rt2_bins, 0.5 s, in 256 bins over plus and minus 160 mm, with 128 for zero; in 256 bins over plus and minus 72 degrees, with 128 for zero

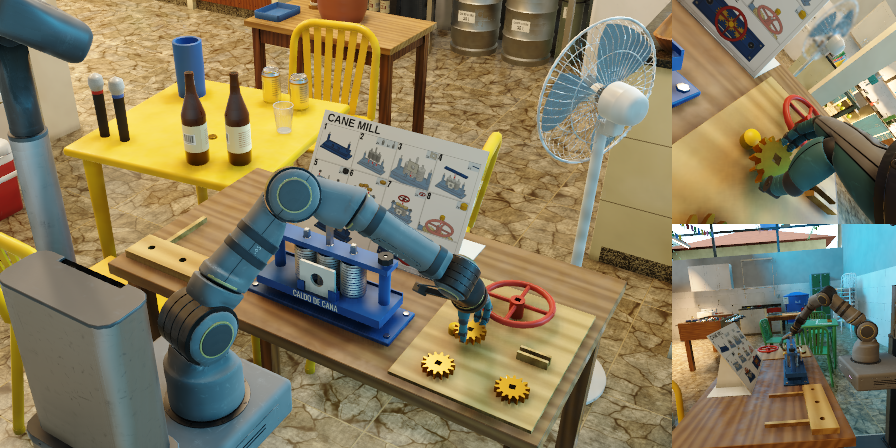R 463 -318 38, 0 0 -100, 100 -9 0, 45, tips 13 10 105, 18 67 105, 4 67 105. Base. Camera -652 -720 985, 72 46 -52, 53 -85 0

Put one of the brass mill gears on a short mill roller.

0 160 205 162 128 128 134 160 128 128 128 128 128 128 128 128 128 128 128 128
